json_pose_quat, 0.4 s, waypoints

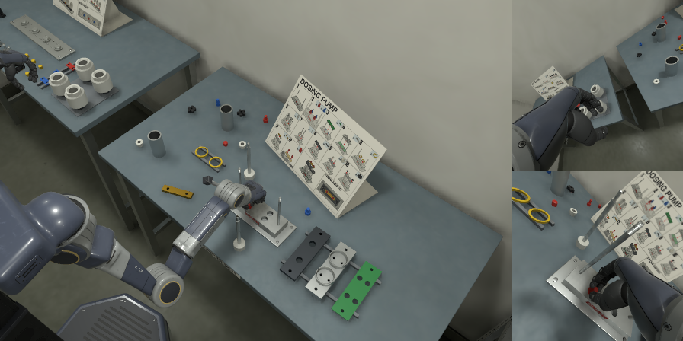R 555 -373 917, -1 0 -100, 100 -5 -1, 4, tips 15 36 124, 24 55 125, 6 55 126, -10 43 58, -22 41 52. L 454 379 1202, 0 0 -100, -100 0 0, 28, tips 15 -25 124, 24 -68 125, 6 -68 125, -10 -40 66, -21 -39 60. Base. Camera -111 -783 2123, 53 30 -79, 49 -87 0
{"right": {"position": [0.555, -0.373, 0.917], "rotation": [0.002, -0.724, -0.690, 0.003], "gripper": 0.004, "thumb": [0.015, 0.036, 0.124], "index": [0.024, 0.055, 0.125], "middle": [0.006, 0.055, 0.126], "ring": [-0.010, 0.043, 0.058], "little": [-0.022, 0.041, 0.052]}, "left": {"position": [0.454, 0.379, 1.202], "rotation": [0.000, -0.707, 0.708, 0.000], "gripper": 0.028, "thumb": [0.015, -0.025, 0.124], "index": [0.024, -0.068, 0.125], "middle": [0.006, -0.068, 0.125], "ring": [-0.010, -0.040, 0.066], "little": [-0.021, -0.039, 0.060]}, "base": [0.000, 0.000, 0.000]}

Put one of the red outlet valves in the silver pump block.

{"right": {"gripper": 0.010, "thumb": [0.015, 0.033, 0.124], "index": [0.024, 0.058, 0.125], "middle": [0.006, 0.059, 0.126], "little": [-0.021, 0.041, 0.052]}, "left": {"position": [0.481, 0.357, 1.163], "rotation": [0.000, -0.715, 0.699, 0.000], "middle": [0.007, -0.069, 0.125], "ring": [-0.010, -0.039, 0.066]}}
